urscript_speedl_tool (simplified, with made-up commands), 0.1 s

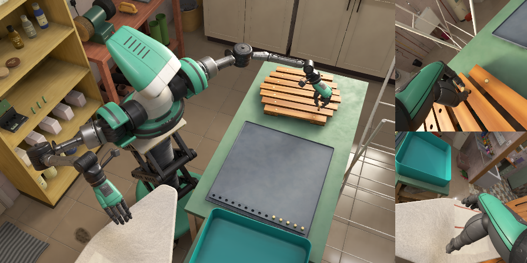R -356 1179 626, 0 100 0, 66 0 -75, 96, tips 15 -12 123, 21 106 124, 4 106 125, -12 107 122, -28 104 102. L 545 1381 1278, 1 100 -2, -80 2 60, 1, tips 15 -35 124, 16 -58 125, 6 -44 71, -10 -41 62, -21 -40 57. Base. Camera 1449, -5 77 63, 100 6 0

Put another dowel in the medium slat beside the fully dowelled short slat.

right: speedl(in_tool([0.000, 0.000, 0.000, 0.00, 0.00, 0.00]), a=5)
right: rq_move(0)
right: set_thumb([0.000, 0.000, 0.000])
right: set_index([0.000, 0.000, 0.000])
right: set_middle([0.000, 0.000, 0.000])
right: set_ring([0.000, 0.000, 0.000])
right: set_little([0.000, 0.000, 0.000])
left: speedl(in_tool([0.000, 0.002, 0.032, 0.00, 0.00, 0.00]), a=5)
left: rq_move(255)
left: set_thumb([0.000, 0.000, 0.000])
left: set_index([0.000, 0.000, 0.000])
left: set_middle([0.000, 0.000, 0.000])
left: set_ring([0.000, 0.000, 0.000])
left: set_little([0.000, 0.000, 0.000])
set_base([0.000, 0.000, 0.00])
